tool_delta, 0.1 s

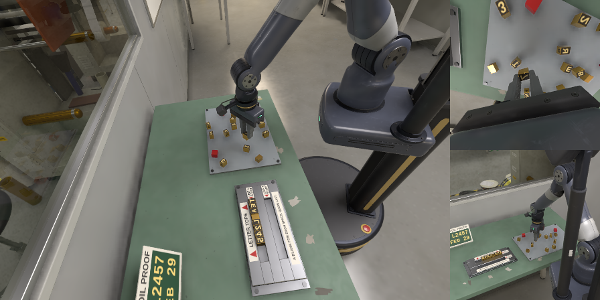R 26 527 535, 0 100 1, -67 -1 74, 20. Base. Camera 594, -7 75 66, 100 10 0

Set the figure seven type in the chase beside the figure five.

R539455499501501540480 B500500500
